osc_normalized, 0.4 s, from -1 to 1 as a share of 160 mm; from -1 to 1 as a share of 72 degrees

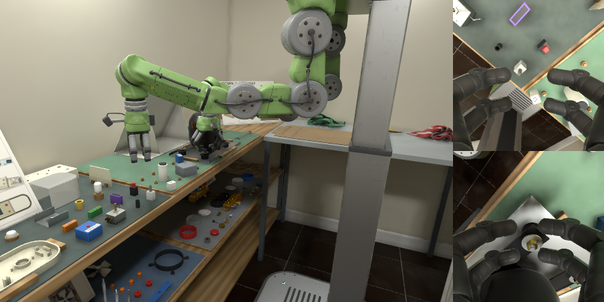R 475 1 875, 7 -7 -99, 70 72 0, 20, tips 18 -18 131, 18 18 131, -18 18 131, -18 -18 131. L 497 390 947, 1 -2 -100, 71 -71 2, 35, tips 18 26 131, 18 -25 131, -18 -26 131, -18 25 130. Base. Camera -92 1079 1248, 39 -87 -29, -91 -41 2

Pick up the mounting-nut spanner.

[-0.406, -0.150, 0.251, -0.049, 0.016, 0.379, 0.53, 0.000, -0.006, 0.000, 0.000, 0.006, 0.000, 0.000, 0.000, 0.000, 0.000, 0.000, 0.000, -0.004, 0.001, 0.002, 0.000, 0.000, 0.000, 0.44, 0.000, 0.000, 0.000, 0.000, 0.000, 0.000, 0.000, 0.000, 0.000, 0.000, 0.000, 0.000, 0.000, 0.000, 0.000]
